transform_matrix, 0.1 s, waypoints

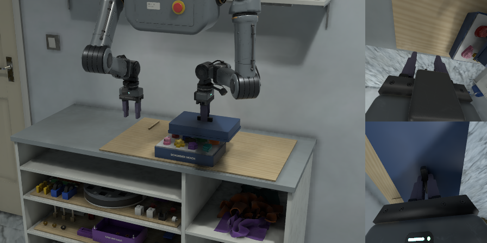R 235 -45 170, 0 -1 -100, -100 0 0, 14. L 147 262 169, 0 -1 -100, 0 -100 1, 47. Base. Camera -1766 -760 928, 87 36 -34, 38 -92 1
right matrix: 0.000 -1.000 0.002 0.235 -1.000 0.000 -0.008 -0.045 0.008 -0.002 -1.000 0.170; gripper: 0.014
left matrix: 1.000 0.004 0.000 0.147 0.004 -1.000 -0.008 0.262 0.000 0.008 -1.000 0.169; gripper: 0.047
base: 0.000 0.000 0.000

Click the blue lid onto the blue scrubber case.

right matrix: 0.019 -1.000 0.001 0.204 -1.000 -0.019 -0.009 -0.016 0.009 -0.001 -1.000 0.171; gripper: 0.000
left matrix: 1.000 -0.007 0.000 0.148 -0.007 -1.000 -0.003 0.271 0.000 0.003 -1.000 0.169
